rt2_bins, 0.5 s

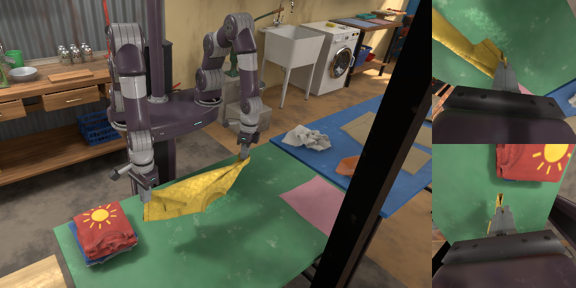R 361 -275 1001, 0 0 -100, -99 -17 0, 5. L 359 156 1003, 1 -1 -100, -50 87 -1, 3. Base. Camera 1072 -572 1709, -65 53 -55, 60 80 6

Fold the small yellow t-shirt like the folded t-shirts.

0 160 140 127 129 119 129 249 161 137 128 128 120 129 255 128 128 128
